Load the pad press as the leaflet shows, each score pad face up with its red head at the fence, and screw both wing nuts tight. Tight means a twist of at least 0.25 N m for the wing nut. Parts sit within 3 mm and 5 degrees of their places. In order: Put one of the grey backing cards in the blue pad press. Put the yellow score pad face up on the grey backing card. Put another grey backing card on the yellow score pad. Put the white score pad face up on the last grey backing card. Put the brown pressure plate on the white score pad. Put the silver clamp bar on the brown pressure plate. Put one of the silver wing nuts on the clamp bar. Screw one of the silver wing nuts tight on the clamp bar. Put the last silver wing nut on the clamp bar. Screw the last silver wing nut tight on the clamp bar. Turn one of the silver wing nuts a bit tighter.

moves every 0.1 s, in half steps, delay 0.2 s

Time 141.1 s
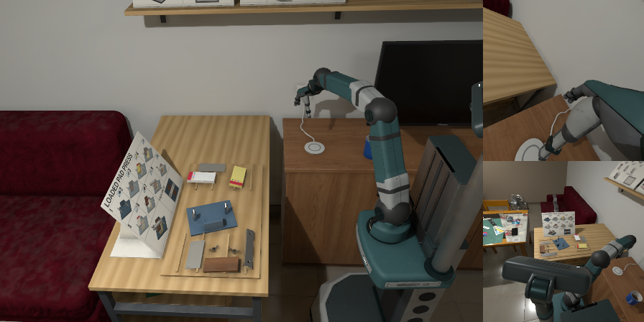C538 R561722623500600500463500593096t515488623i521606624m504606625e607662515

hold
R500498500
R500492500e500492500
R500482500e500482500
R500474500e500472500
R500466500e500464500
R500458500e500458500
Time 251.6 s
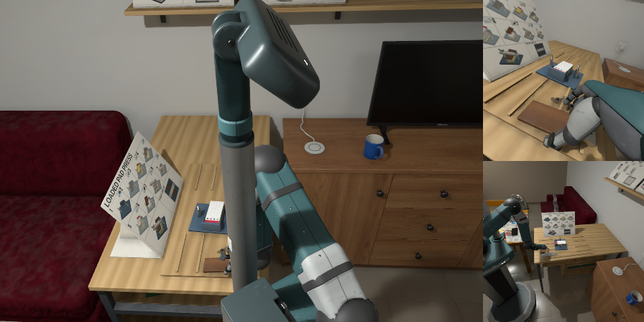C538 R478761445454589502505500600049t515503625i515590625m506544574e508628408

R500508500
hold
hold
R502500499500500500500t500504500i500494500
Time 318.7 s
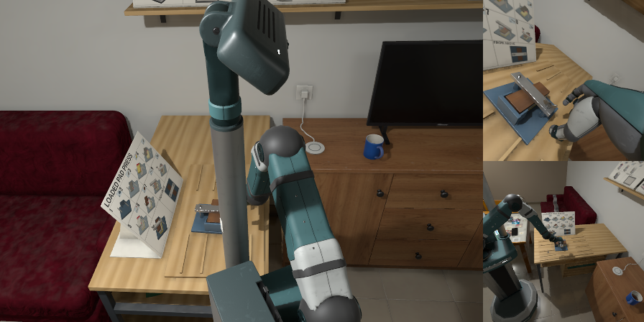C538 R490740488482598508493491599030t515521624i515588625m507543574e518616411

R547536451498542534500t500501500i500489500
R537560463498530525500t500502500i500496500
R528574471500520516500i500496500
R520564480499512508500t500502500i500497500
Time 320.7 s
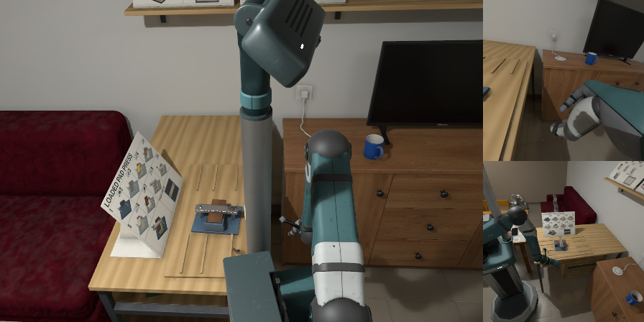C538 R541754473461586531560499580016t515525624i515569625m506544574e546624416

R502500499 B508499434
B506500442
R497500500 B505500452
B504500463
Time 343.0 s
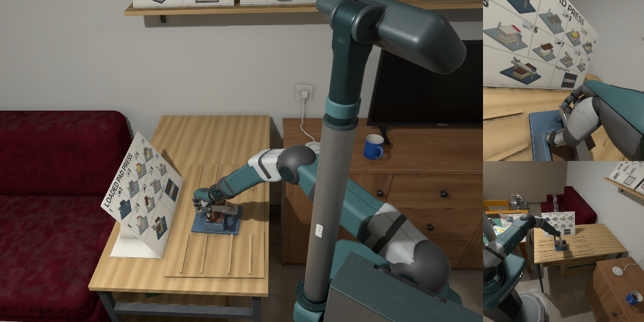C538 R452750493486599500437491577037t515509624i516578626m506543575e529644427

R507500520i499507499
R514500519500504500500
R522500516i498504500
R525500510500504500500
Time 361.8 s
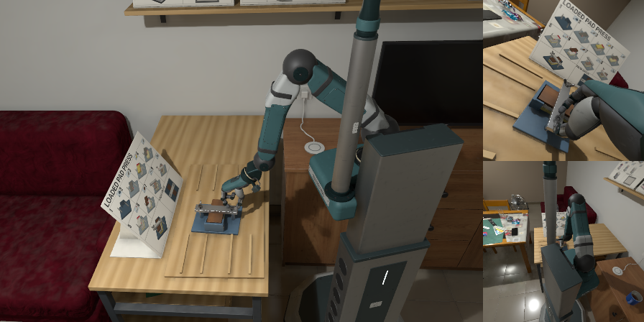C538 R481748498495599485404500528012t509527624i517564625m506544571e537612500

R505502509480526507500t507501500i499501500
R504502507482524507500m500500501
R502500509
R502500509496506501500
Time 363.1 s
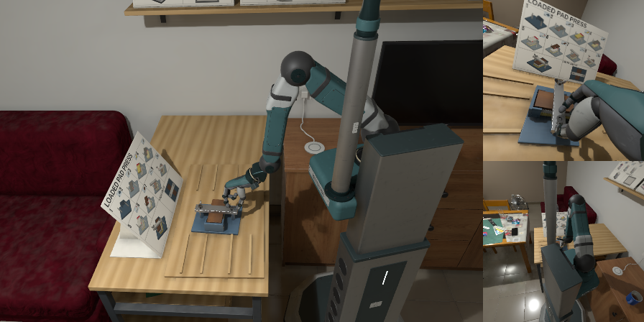C538 R482748498483594471412500548012t506527623i516565625m507543573e536614501

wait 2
Rt509499501i499502500
Rt509494501i499506500
Rt509490501i499511500m500500501
Rt509489501i499512500
Ri499510500
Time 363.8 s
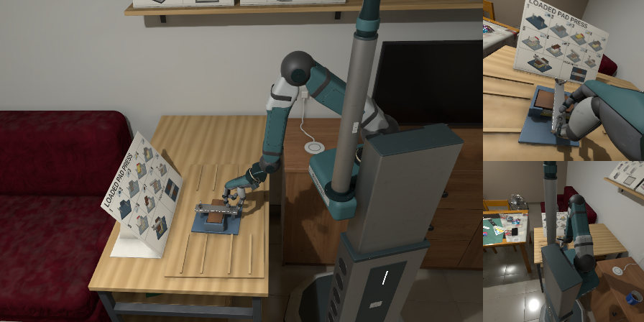C538 R482748498483594471412499548017t509524624i516567625m507543573e536614501

Ri500504500
Ri500501500
Ri500499500
hold
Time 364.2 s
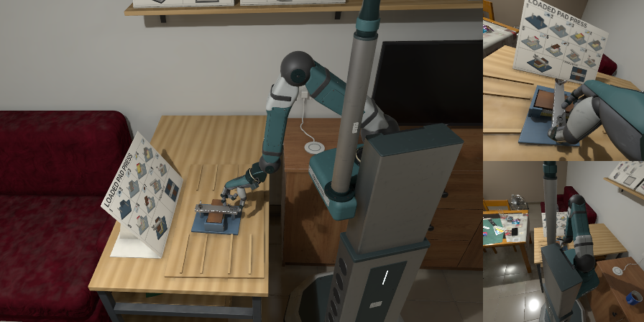C538 R482749498483594471412500548030t515516624i515579625m507543574e536614501

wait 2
R501492504500502500500
R502482509
R505466506502500499500
R511450501504496499500
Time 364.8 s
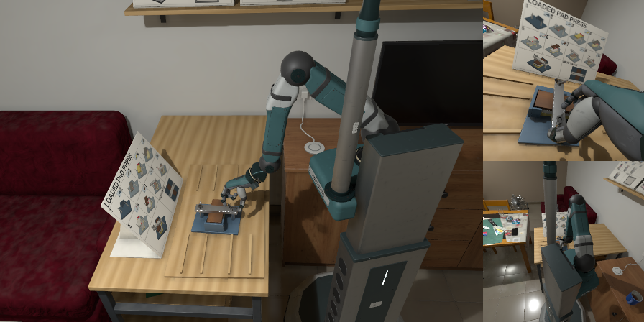C538 R481748498483594471413500549030t515515624i515578625m507543574e536614501

R524432497509488498500
R534420497514482498500
R541414496516480497500
R544418496517478496500
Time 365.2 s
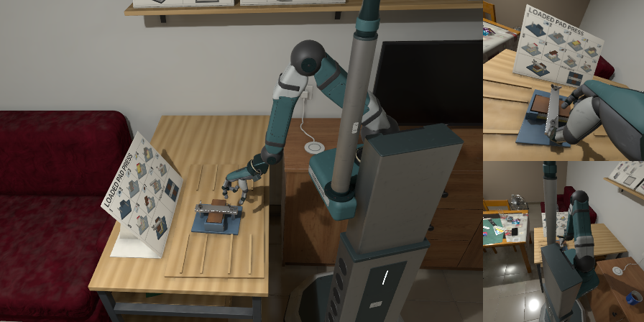C538 R484738499485595473411499546030t515515624i515578625m507543574e545605501

R534436497513482497500
R521460497509488498500
R509482498
R502494499
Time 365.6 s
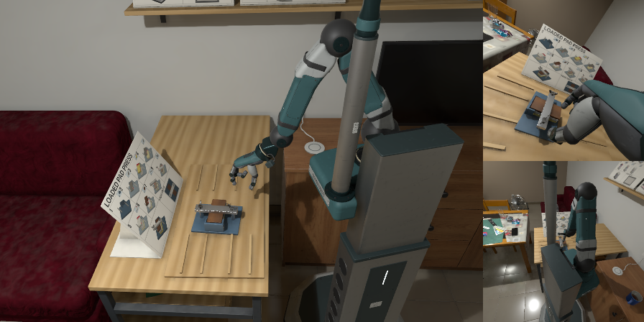C538 R493721499489598483405495532030t515515624i515578625m507543574e563591499

hold
hold
hold
hold
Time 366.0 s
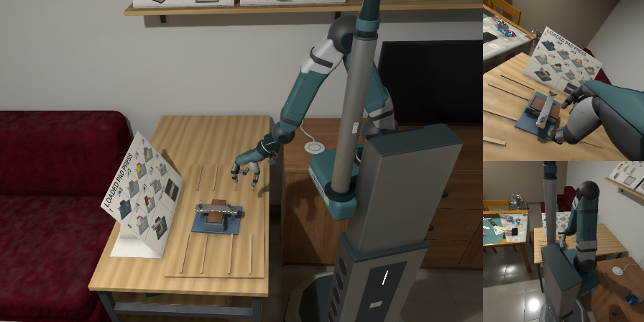C538 R494719499490598485405495530030t515515624i515578625m507543574e567590498

hold
hold
hold
hold
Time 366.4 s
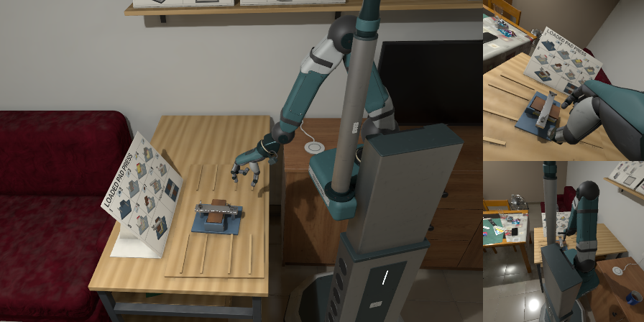C538 R494719499491598485405495530030t515515624i515578625m507543574e567590498

hold
hold
hold
hold
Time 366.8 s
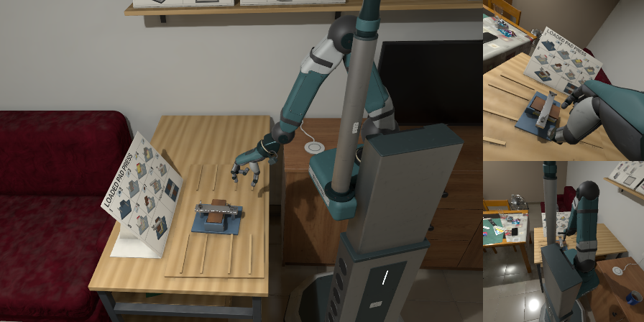C538 R494719499490598485405495530030t515515624i515578625m507543574e567590498

done
